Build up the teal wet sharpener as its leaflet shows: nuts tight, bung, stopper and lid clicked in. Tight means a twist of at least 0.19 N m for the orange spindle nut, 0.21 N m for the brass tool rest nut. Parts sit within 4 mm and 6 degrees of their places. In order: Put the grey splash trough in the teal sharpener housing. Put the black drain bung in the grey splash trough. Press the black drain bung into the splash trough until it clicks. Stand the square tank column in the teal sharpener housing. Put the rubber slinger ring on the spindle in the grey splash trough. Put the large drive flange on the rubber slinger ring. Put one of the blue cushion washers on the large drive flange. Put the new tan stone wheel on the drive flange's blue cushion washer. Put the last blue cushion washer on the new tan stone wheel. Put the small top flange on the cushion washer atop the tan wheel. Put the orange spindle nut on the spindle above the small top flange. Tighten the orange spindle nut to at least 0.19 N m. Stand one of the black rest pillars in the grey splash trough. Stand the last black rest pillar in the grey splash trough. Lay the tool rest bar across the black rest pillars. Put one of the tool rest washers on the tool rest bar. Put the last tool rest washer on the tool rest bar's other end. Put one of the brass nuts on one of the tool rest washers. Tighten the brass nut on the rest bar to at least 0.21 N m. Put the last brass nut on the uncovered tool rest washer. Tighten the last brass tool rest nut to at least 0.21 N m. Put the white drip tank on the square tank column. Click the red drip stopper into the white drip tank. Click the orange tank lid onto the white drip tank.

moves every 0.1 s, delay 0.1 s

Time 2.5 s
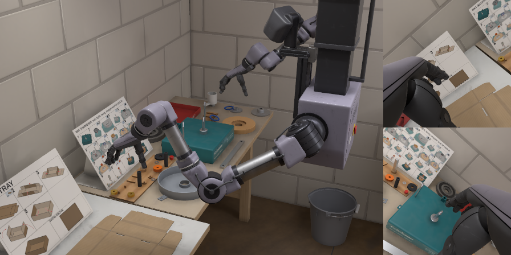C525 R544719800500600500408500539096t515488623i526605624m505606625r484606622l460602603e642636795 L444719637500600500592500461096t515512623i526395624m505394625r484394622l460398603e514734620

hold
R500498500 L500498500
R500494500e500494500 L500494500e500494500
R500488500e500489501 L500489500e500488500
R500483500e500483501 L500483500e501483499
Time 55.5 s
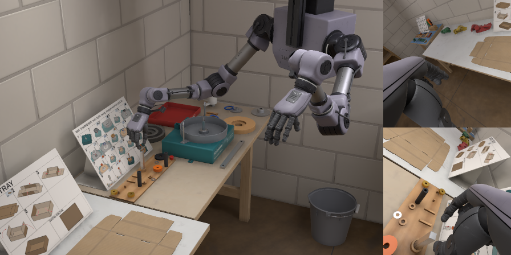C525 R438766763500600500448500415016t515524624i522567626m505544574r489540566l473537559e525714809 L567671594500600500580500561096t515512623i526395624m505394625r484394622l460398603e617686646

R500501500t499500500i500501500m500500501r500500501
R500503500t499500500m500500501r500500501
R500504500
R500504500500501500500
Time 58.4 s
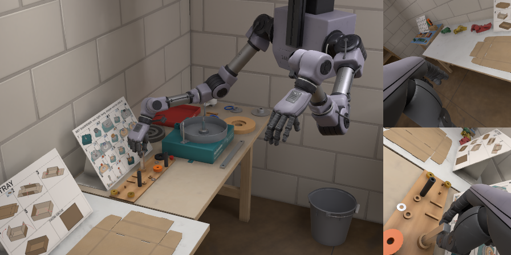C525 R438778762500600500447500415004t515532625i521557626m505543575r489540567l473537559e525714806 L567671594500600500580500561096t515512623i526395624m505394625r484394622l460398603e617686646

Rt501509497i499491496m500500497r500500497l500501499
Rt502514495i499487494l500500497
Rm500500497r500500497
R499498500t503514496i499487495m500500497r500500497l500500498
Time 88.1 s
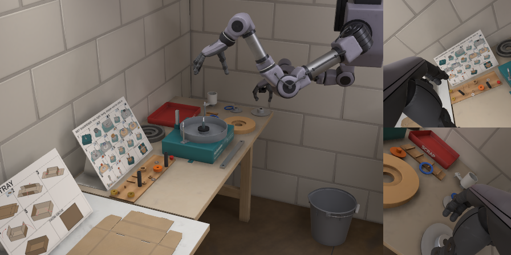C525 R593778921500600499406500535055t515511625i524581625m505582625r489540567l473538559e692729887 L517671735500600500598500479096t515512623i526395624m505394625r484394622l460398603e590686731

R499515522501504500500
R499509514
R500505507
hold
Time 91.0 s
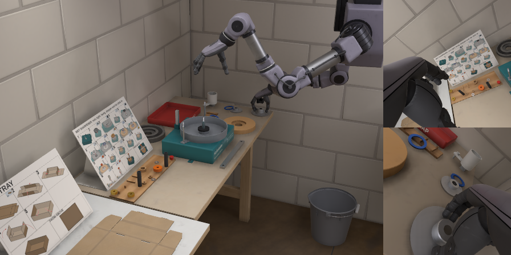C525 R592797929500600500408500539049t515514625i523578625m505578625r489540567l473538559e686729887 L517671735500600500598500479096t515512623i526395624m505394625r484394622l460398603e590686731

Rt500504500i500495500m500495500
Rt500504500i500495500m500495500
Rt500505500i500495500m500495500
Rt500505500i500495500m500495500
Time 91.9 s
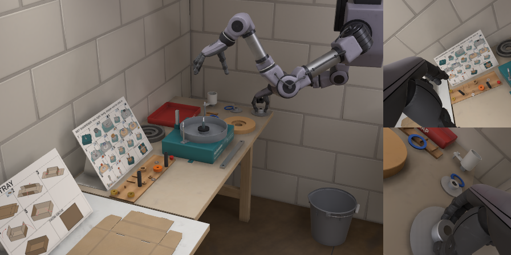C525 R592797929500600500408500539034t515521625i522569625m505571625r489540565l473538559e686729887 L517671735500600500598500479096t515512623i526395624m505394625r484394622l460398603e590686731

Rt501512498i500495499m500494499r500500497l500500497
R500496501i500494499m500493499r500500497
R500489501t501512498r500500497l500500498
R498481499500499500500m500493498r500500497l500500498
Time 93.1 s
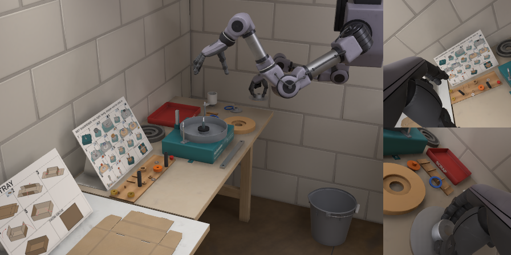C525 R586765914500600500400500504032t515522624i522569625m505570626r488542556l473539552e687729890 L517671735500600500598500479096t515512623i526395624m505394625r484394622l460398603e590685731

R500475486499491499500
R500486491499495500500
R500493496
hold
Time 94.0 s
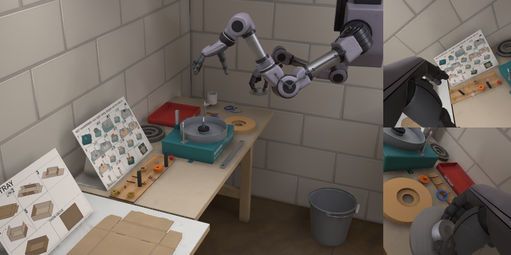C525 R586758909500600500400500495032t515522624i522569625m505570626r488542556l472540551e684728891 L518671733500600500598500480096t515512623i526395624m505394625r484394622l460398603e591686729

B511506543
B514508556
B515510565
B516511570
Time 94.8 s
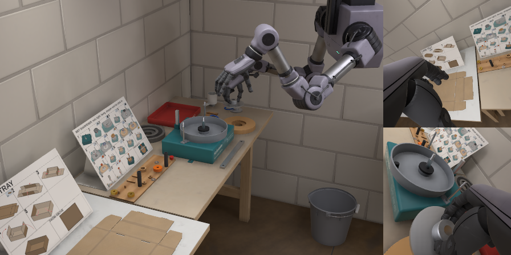C525 R544758863500600500408500461032t515522624i522569625m505570626r488542556l472540551e641728878 L541671674500600500599500515096t515512623i526395624m505394625r484394622l460398603e612686694

B513508554
B510506542
B506504527
B502501512
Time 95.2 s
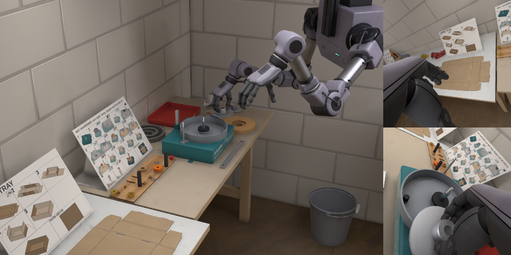C525 R532758839500600500415500448032t515522624i522569625m505570626r488542556l472540551e627728870 L557671652500600500596500530096t515512623i526395624m505394625r484394622l460398603e623686683

hold
hold
hold
hold
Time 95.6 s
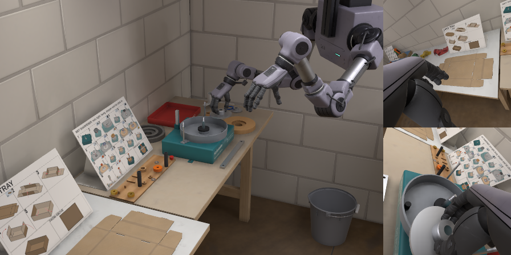C525 R531758837500600500415500447032t515522624i522569625m505570626r488542556l472540551e627728870 L558671651500600500595500531096t515512623i526395624m505394625r484394622l460398603e623686684

hold
R494492495500497500500
R487484490500495500500
R477477484500492500500
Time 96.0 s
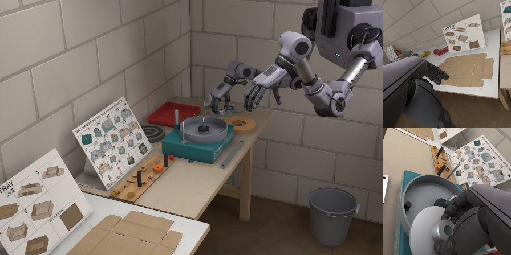C525 R529755835500600500417500444032t515522624i522569625m505570626r488542556l472540551e623728868 L558671651500600500595500531096t515512623i526395624m505394625r484394622l460398603e623686684

R471476480500490500500
R465479478500489500500
R463484478500488500500
R469496483500489500500
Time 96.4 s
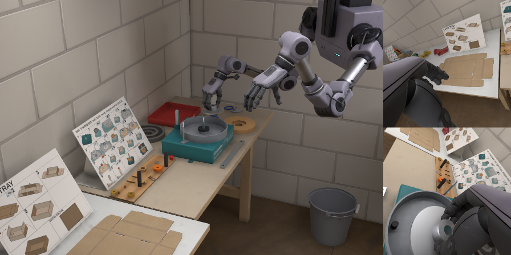C525 R517748827501600500426500433032t515522624i522569625m505570626r488542556l472540551e606725857 L558671651500600500595500531096t515512623i526395624m505394625r484394622l460398603e623686684

R480508489500490501500
R491515495500494501500
R497513498
R500508500
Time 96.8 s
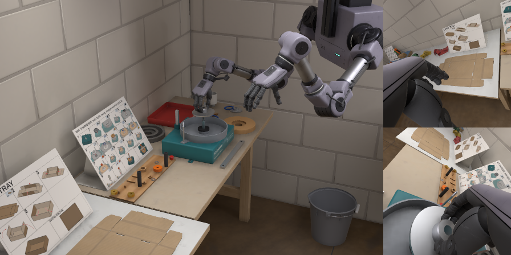C525 R509751823500600500434500425032t515522624i522569625m505570626r488542556l472540551e600722854 L558671651500600500595500531096t515512623i526395624m505394625r484394622l460398603e623686684

hold
hold
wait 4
R500499501
hold
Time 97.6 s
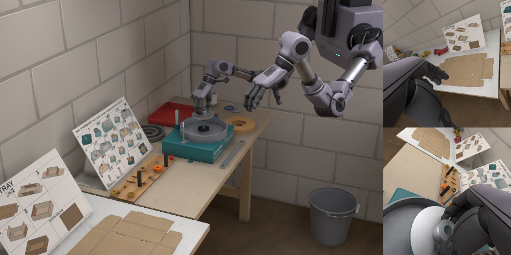C525 R509752823500600500434500425032t515522624i522569625m505570626r488542556l472540551e601723854 L558671651500600500595500531096t515512623i526395624m505394625r484394622l460398603e623686684

hold
hold
R501501499501500501500
R501502498502500502500
R501504498
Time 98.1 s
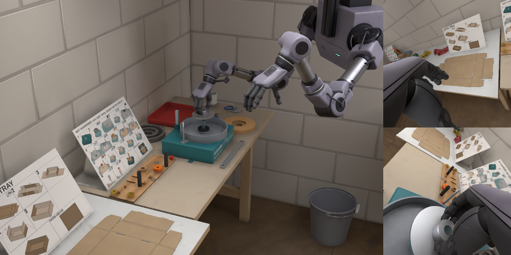C525 R510753823499600501434500425032t515522624i522569625m505570626r488542556l472540551e602723853 L558671651500600500595500531096t515512623i526395624m505394625r484394622l460398603e623686684

R500506499501500501500
R500507500
R500506500
R500506500
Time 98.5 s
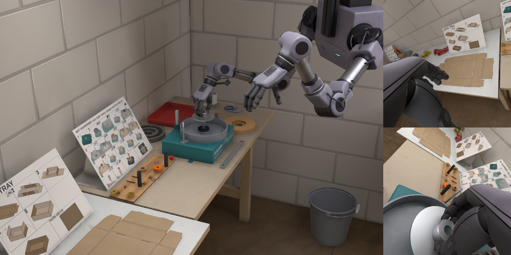C525 R510755823498600502434500425032t515522624i522569625m505570626r488542556l472540551e603724852 L558671651500600500595500531096t515512623i526395624m505394625r484394622l460398603e623686684

R500507500
R500508500
R500507500
R500507500
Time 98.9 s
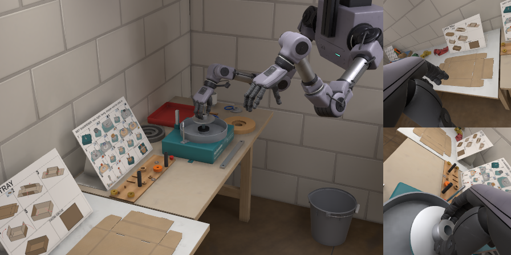C525 R510759823498600502434500425032t515522624i522569625m505570626r488542556l472540551e603724852 L558671651500600500595500531096t515512623i526395624m505394625r484394622l460398603e623686684

R500507500
R500510500
R500514500
R500517500
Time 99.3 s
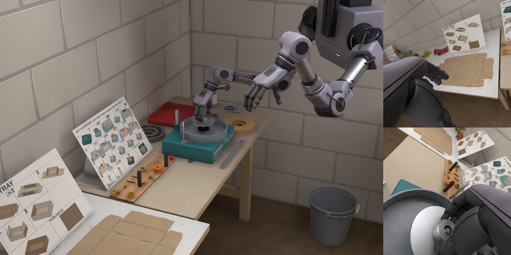C525 R510763823498600502434500425032t515522624i522569625m505570626r488542556l472540551e604724852 L558671651500600500595500531096t515512623i526395624m505394625r484394622l460398603e623686684

R500516500
R500512500
R500508500
R500504500t502516496m500490496r500501500l500501500
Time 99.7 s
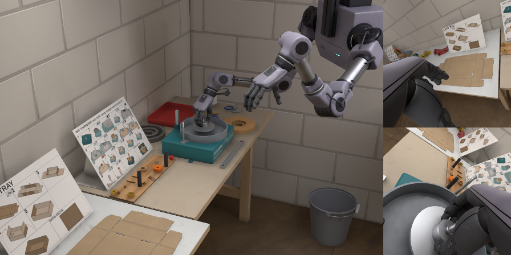C525 R510769823498600502434500425032t515522624i522569625m505570626r488542556l472540551e605725851 L558671651500600500595500531096t515512623i526395624m505394625r484394622l460398603e623686684

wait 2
R500501500t501508498i500496499m500495498
Rt499500500i500501500m500500501r500499500l500499500
Rt499500500m500501500
Rt500500501i500501500m500501500
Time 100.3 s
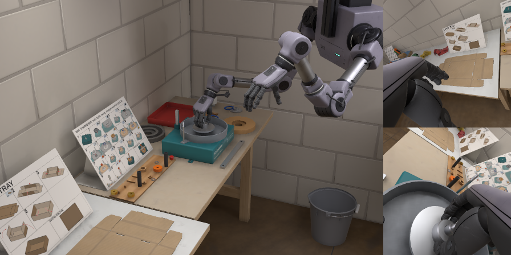C525 R510770823498600502434500425036t515520625i523570625m505571625r488542556l472540551e605725851 L558671651500600500595500531096t515512623i526395624m505394625r484394622l460398603e623686684

Rt501500500i500501500m500501500
Rt500499500i500502500m500501500
Rt500496499i501505500m500506500
Rt500492500i501509500m500509500r500499505l500499504
Rt500491500i501511500m500511500
Rt500490500i501512500m500510500r500499505l500499505
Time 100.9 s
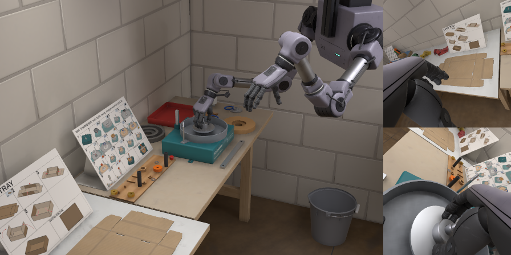C525 R510770823498600502434500425051t515513625i523579625m505580626r488541559l473539554e605725851 L558671651500600500595500531096t515512623i526395624m505394625r484394622l460398603e623686684

Rt500492500i501510500m500509500r500499505l500499505
Rr500499505
Rl500499503
hold
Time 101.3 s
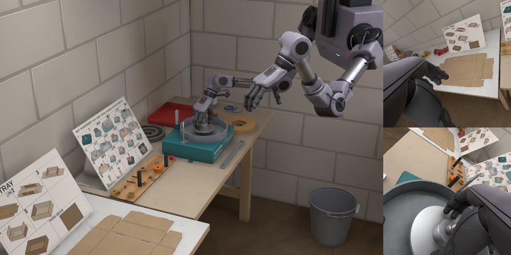C525 R510770823498600502434500425068t515505625i524588625m505588626r489540565l473538559e605725851 L558671651500600500595500531096t515512623i526395624m505394625r484394622l460398603e623686684

R500495500r500500501l500500501
R500487500
R500480502500499500500
R500476504500498502500
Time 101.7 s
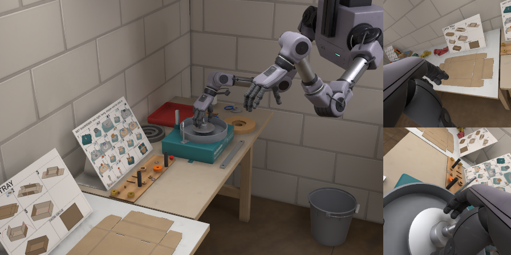C525 R510765823498600502435500424069t515505624i524588625m505589626r489540566l473538560e604725852 L558671651500600500595500531096t515512623i526395624m505394625r484394622l460398603e623686684

R501472511499497503500
R504469523499495504500
R506470536500495505500
R509475545500495504500
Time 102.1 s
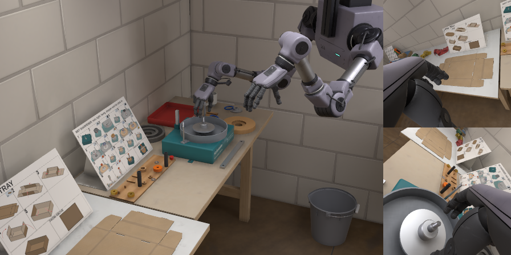C525 R511753832491600501439496421069t515505625i524588625m505589626r489540566l473538560e605723865 L558671651500600500595500531096t515512623i526395624m505394625r484394622l460398603e623685683

R512482548501495503500
R513487551502495503500
R513493552502495503500
R513497553502495503500
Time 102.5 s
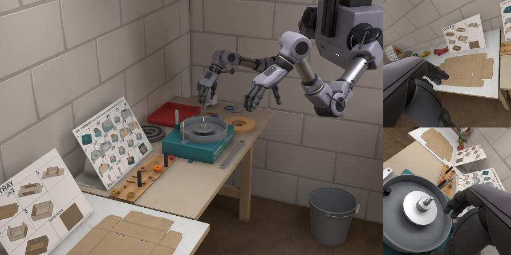C525 R516747856485599503446495416069t515505625i524588625m505589626r489540566l473538560e611713893 L558671651500600500595500531096t515512623i526395624m505394625r484394622l460398603e623685683

R513504552502495503500
R513513550502496503500
R511522547502497503500
R509530543502498503500
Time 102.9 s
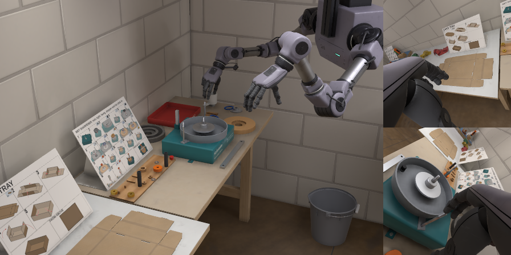C525 R520751875481598505451495413069t515505625i524588625m505589626r489540566l473538560e617696914 L558671651500600500595500531096t515512623i526395624m505394625r484394622l460398603e623685683

R508536539502499503500
R509539537503499503500
R509539534503500503500
R509540534503500504500
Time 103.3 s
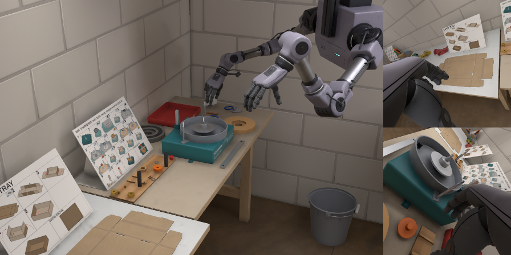C525 R524767891477597508452496412069t515505625i524588625m505589626r489540566l473538560e621695915 L558671651500600500595500531096t515512623i526395624m505394625r484394622l460398603e623685683

R509539531502500504500
R509536529503500504500
R508530524503501503500
R507521517502501502500
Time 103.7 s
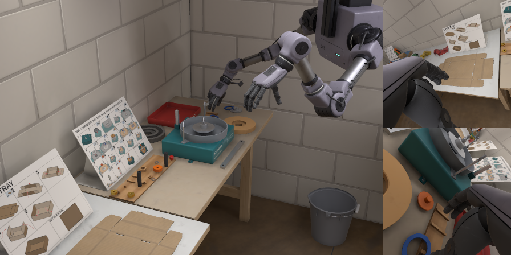C525 R527784904471595512452496412069t515505625i524588625m505589626r489540566l473538560e622700912 L558671651500600500595500531096t515512623i526395624m505394625r484394622l460398603e623686684

R504513510
R501505504501500501500
hold
hold
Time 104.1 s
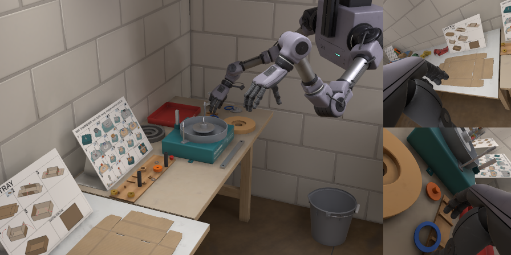C525 R528786906470594513452497412069t515505625i524588625m505589626r489540566l473538560e621701911 L558671651500600500595500531096t515512623i526395624m505394625r484394622l460398603e623686684

R499507500
R498515501499500500500
R497519501
R496518501
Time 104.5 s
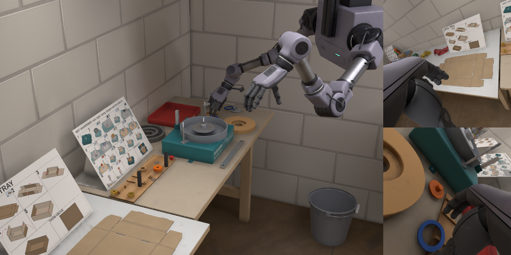C525 R527792906470595512452496412069t515505625i524588625m505589626r489540566l473538560e619704907 L558671651500600500595500531096t515512623i526395624m505394625r484394622l460398603e623686684

R497517501
R498514500500500500500
R499511501
R499507500
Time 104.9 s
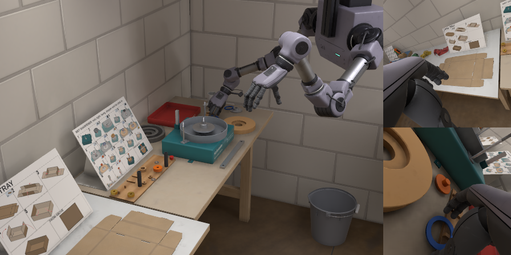C525 R526797907470595512452495412069t515505625i524588625m505589626r489540566l473538560e614708902 L558671651500600500595500531096t515512623i526395624m505394625r484394622l460398603e623686684

hold
hold
R500501500500500500500
hold
hold
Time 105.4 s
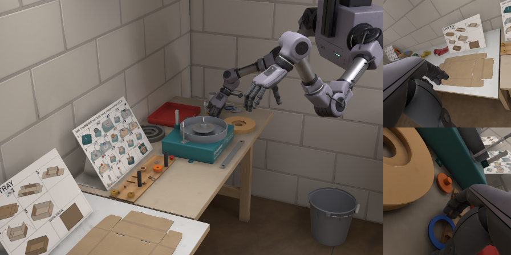C525 R526798906469595511452495412069t515505625i524588625m505588625r489540566l473538560e613708901 L558671651500600500595500531096t515512623i526395624m505394625r484394622l460398603e623686684

Rt500501500i500498500m500498500
Rt500504500i499495500m500495500
hold
Rt500504500i499495500m500495500
Rt500504500i500495500m500495500
